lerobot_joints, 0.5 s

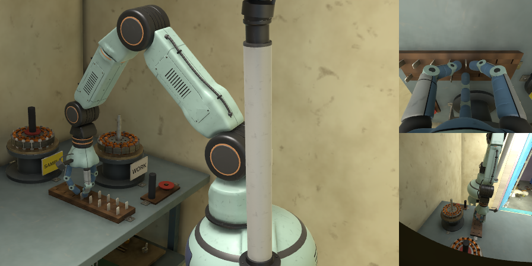R joints 25 35 107 6 32 26, 420 -209 47, 0 0 -100, 55 -83 -1, 19, tips 0 -17 146, 15 9 146, -15 9 146. Torso joints 288. Base. Camera 6 1157 806, 5 -93 -37, -99 -8 7
{"j1.pos": 25.5, "j2.pos": 34.8, "j3.pos": 106.9, "j4.pos": 5.9, "j5.pos": 32.3, "j6.pos": 26.2, "grip.pos": 13, "thumb_x.pos": 0.0, "thumb_y.pos": -17.3, "thumb_z.pos": 146.3, "index_x.pos": 14.6, "index_y.pos": 8.6, "index_z.pos": 146.3, "middle_x.pos": -15.2, "middle_y.pos": 8.9, "middle_z.pos": 146.4, "t1.pos": 288.4, "forward.pos": 0.0, "left.pos": 0.0, "turn_left.pos": 0.0}

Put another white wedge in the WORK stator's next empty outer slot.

{"j1.pos": 25.5, "j2.pos": 36.0, "j3.pos": 106.8, "j4.pos": 6.3, "j5.pos": 31.4, "j6.pos": 25.8, "grip.pos": 9, "thumb_x.pos": 0.0, "thumb_y.pos": -12.3, "thumb_z.pos": 147.3, "index_x.pos": 9.6, "index_y.pos": 5.6, "index_z.pos": 145.3, "middle_x.pos": -11.2, "middle_y.pos": 5.9, "middle_z.pos": 146.4, "t1.pos": 288.5, "forward.pos": 0.0, "left.pos": 0.0, "turn_left.pos": 0.0}
